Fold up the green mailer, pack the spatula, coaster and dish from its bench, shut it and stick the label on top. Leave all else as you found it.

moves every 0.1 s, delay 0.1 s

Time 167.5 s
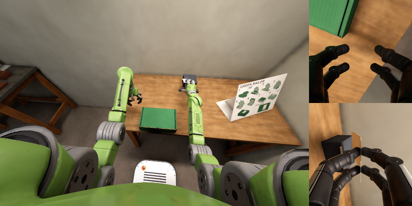C556 R564653403508524597502403524000t518495647i518507647m482507646r482493646e551640268 L460658360505600498405504468044t518532646i518471645m482470645r482528646e451612285

R458496466498500500500 L510497510499484499500t500499501i500501501m500501501r500500501
R458496466498500500500 L510497510499484499500t500497500i500504500m500504500r500496500
R458496466498500500500 L509497510499484499500t500490498i500514497m500513497r500486497
R458496466498499500500 L509497509499484499500t500495500i500502500m500503500r500498500
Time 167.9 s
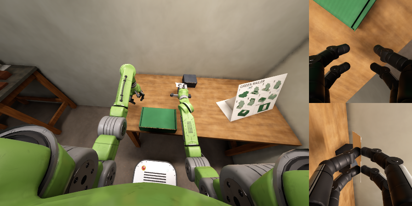C556 R547652389508528596502404527000t518495647i518507647m482507646r482493646e547643254 L464657364507600497415504447038t518528646i518474646m482474646r482526646e453608289

R458495465498499501500 L509497509499484499500t500499500i500502500m500501500r500498500
R458496465498500501500 L510498510499484499500t500495499i500506499m500506499r500494499
R458497465498500500500 L510497510499484499500t500500501i500499501m500499501r500501501
R458497466497500500500 L510497510499484499500t500494499i500507498m500507499r500493498
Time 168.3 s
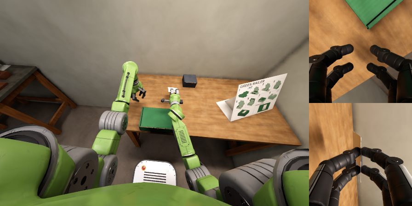C556 R530650375508530595503405530000t518495647i518507647m482507646r482493646e546644244 L468657369509600497430504429023t518521645i518482645m482482645r482518645e454605294

R458496466 L509497510499484499500t500501502i500498502m500498502r500502502
R460496468498499500500 L509497510500484499500t500497500i500502501m500502501r500498501
R474498479 L509497509500484499500t500497501
R489498491 L509498509499484499500t500495498i500506498m500507498r500493498
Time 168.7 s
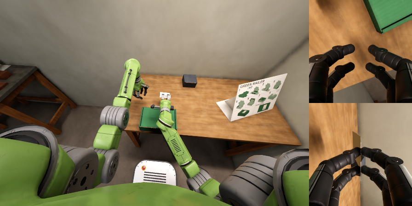C556 R514649362508533594503406533000t518495647i518507647m482507646r482493646e548644238 L472656373511599497448503415020t518519646i518483646m482482646r482517646e455602298

R498500498 L510498510499484499500t500486495i500519492m500520492r500480492e504496511
Re499500501 L510498510499484499500t500497501i500503501m500503501r500497501e504496511
L510497510499484499500t500500502i500499503m500499503r500501503e504496511
L509496510499484499500t500501502i500497504m500498503r500502503e504493511
